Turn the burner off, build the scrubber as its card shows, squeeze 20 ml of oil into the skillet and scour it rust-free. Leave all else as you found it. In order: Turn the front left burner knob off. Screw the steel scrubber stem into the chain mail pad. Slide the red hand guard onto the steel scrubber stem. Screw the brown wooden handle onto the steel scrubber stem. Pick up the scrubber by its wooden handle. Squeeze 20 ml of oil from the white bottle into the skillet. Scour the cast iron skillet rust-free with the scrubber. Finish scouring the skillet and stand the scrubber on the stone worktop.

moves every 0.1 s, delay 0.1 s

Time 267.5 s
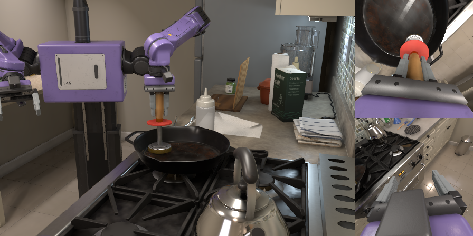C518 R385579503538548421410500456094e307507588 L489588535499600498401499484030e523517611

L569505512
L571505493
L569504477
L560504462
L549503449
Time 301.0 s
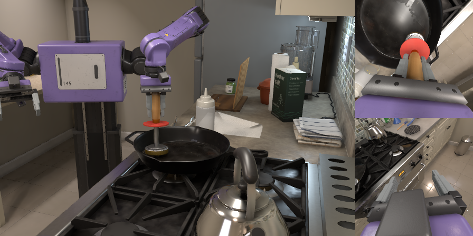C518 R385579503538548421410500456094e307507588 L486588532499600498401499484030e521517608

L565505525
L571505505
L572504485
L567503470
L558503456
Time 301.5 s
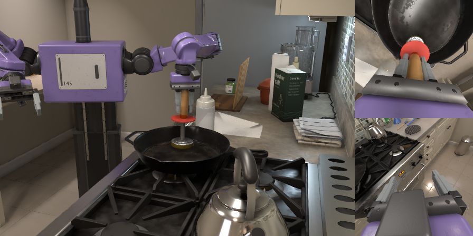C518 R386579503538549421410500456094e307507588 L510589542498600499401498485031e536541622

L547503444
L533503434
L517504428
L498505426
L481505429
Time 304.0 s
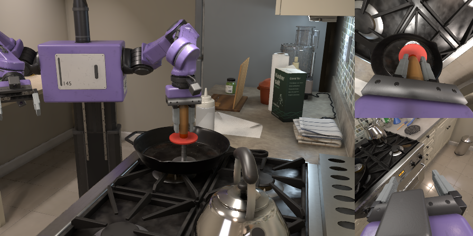C518 R385579503538548421410500456094e307507588 L506588494501600499401500485030e506528578

L544504521
L508504502
L470504483
L444504476
hold
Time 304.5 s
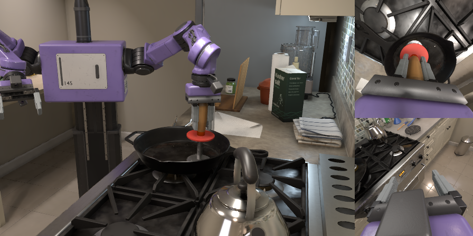C518 R386578504538548421410499456094e307507588 L518588498500600499401500484031e510528581

L494505495
L534504511
L558504525
L545504521
L508504501
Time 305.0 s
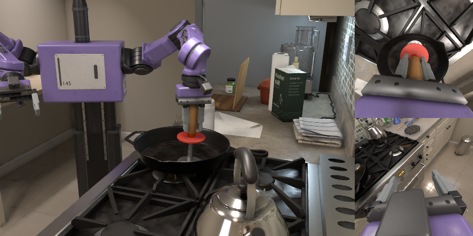C518 R385579503538548421410500456094e307507588 L515588497499600499401499485030e510528581

L469505483
L443504476
L455505482
L495505495
L536504511
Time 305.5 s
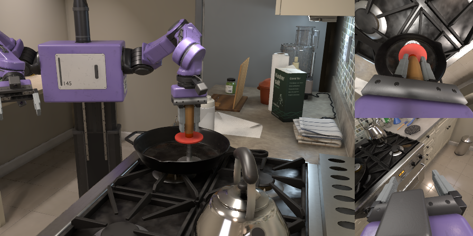C518 R385579503538549421410500456094e307507588 L508588494501600500401501484030e506527578

L558504525
L545505521
L508504501
L469504483
L444504476
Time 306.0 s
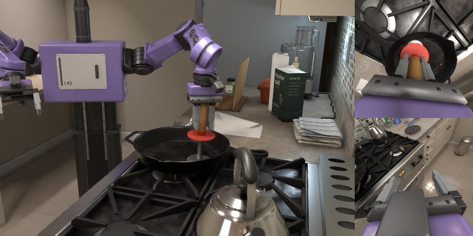C518 R386579504538548421410500456094e307507588 L520588500499600499401498485030e512528583

hold
L495505495
L535504510
L558504525
L544505521
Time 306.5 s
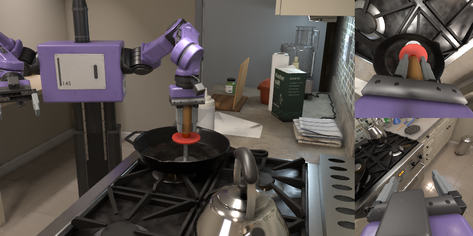C518 R384579503538548421410500456094e307507588 L510588495500600499401500485031e507527578

L507505501
L470505483
L444504476
L432504484
L429504500
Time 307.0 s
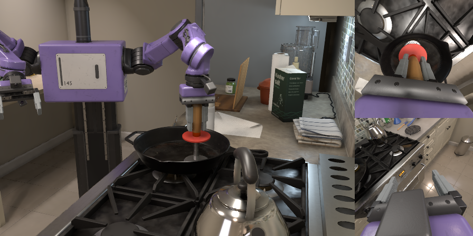C518 R385579503538548421410500456094e307507588 L513588496501600499401501484030e507527579

L434504518
L440504533
L449504545
L459504555
L474504563
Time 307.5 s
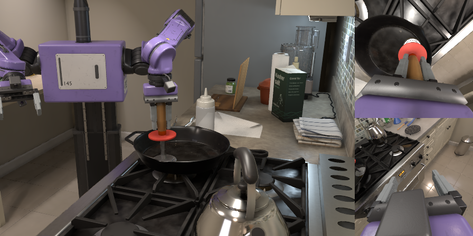C518 R386579503538549421410500456094e307507588 L488588502502600498401501484031e504518583

L488504568
L497504546
L498505504
L503505464
L510505439
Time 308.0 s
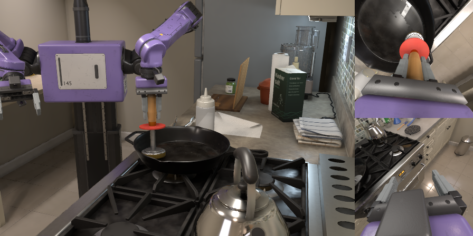C518 R385579504538548421410500456094e307507588 L481588522500600498401499485030e512512598

L508504453
L498504494
L492504534
L494504560
L497502546
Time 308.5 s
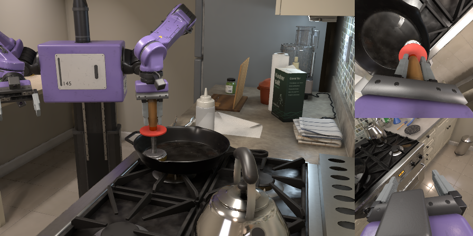C518 R385579503538549421410500456094e307507588 L482589512501600499401501485031e507513590

L497503505
L501503463
L509504438
L508503453
L498504494
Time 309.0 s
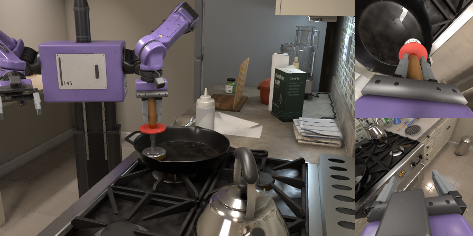C518 R385579503538548421410500456094e307507588 L482589513500600501401500485030e507513590

L492504535
L494504560
L497503546
L497503505
L501504464
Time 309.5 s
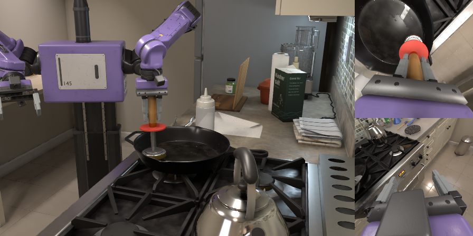C518 R385579503538548421410500456094e307507588 L482588522500600498401499484030e511511598

L509504438
L508504453
L498504494
L492504535
L494504560
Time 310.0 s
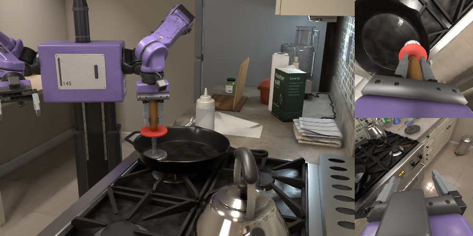C518 R385579503538549421410500456094e307507588 L483588508501600501401501485030e505514587

L497503546
L497503505
L501504464
L509504438
L508504453
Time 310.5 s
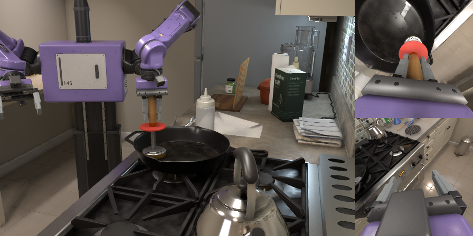C518 R386578504538548421410500456094e307507588 L482589519500600500401500485031e508511594

L498504494
L492504535
L494503560
L498502558
L500503540
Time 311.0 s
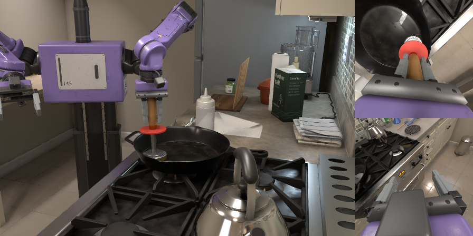C518 R385579503538549421410500456094e307507588 L482588517501600498401500484031e508511594

hold
hold
hold
hold
hold
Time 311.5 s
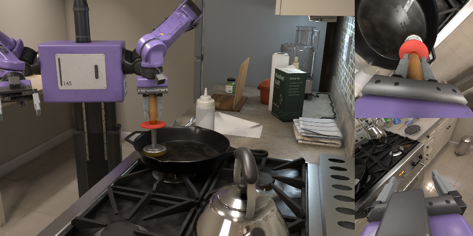C518 R385579503538549421410500456094e307507588 L482588526500600499401500484030e512510602

hold
hold
hold
hold
L507503512
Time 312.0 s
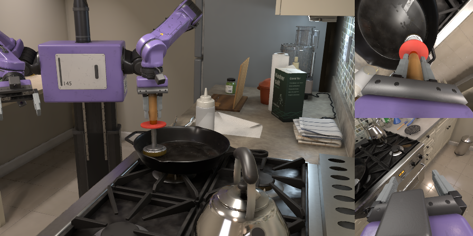C518 R385579503538549421410500456094e307507588 L482588526500600499401500484030e512510602

L516503528
L529504541
L540503545
L549503539
L555503529
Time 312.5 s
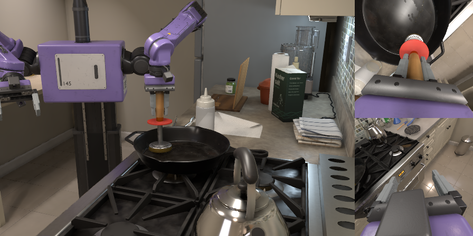C518 R385579503538549421410500456094e307507588 L489588537499600499401499484030e519512613

L536504513
L501504499
L464504485
L444503472
L460503479
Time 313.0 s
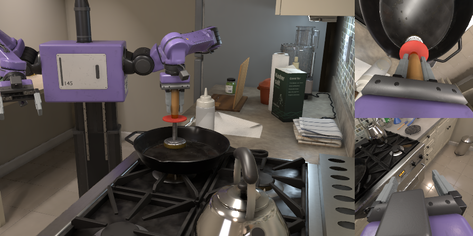C518 R386579503538549421410499456094e307507588 L498589542501600500401501484031e532532618

L497503501
L534503520
L558503527
L542504518
L500504502
